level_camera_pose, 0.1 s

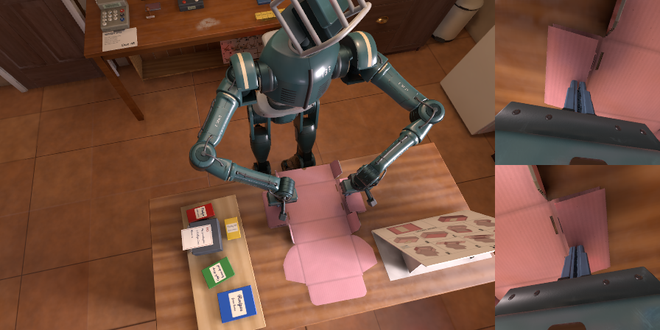R 112 1093 288, -1 100 -1, -99 -1 -17, 3. L 403 1093 335, -1 100 0, -99 0 -16, 4. Base. Camera 1984, -2 92 39, 100 2 0
R528773322499600499401499483003 L601773334499600500401500484004 B500500500

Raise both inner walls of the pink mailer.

R526762324500600499401500483039 L603763331499600500401499484011
